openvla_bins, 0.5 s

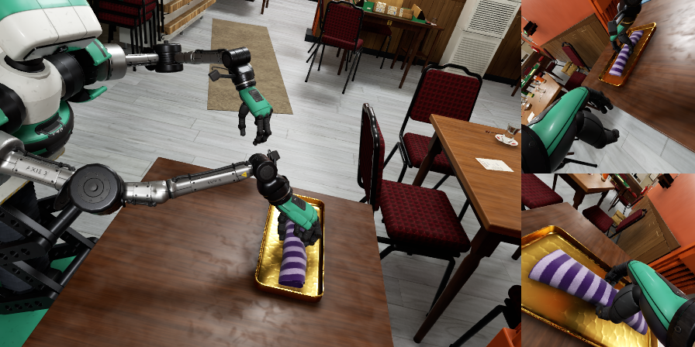R 87 157 938, -11 83 55, 99 15 -4, 42, tips 15 13 125, 24 69 125, 7 70 126, -10 41 60, -22 41 54. L -30 -109 1118, -17 81 56, -76 -47 45, 41, tips 15 -19 124, 24 -75 126, 6 -75 125, -10 -40 66, -21 -39 59. Base. Camera 1464, 17 -81 -56

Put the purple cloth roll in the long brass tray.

129 128 128 128 128 128 121 128 122 129 128 138 129 129 138 129 128 128 130 128 128 129 128 128 128 128 128 128 108 128 128 128 128 128 128 128 128 128 128 128 128 128 128 128 128 128 128
